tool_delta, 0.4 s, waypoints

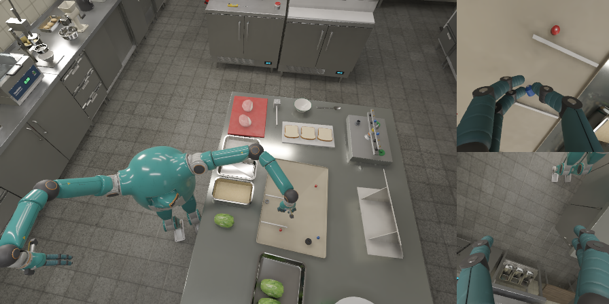R -761 1096 149, 0 100 0, 96 0 29, 126, tips 0 -75 146, 12 74 147, -12 74 147. L 299 1457 498, 3 100 2, -99 3 -11, 9, tips 0 7 144, 12 -21 146, -12 -18 150. Base. Camera 1540, -2 85 53, 100 3 0

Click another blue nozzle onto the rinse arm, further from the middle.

R500500500 L499499500500500500491t500496498i500500500m500508497
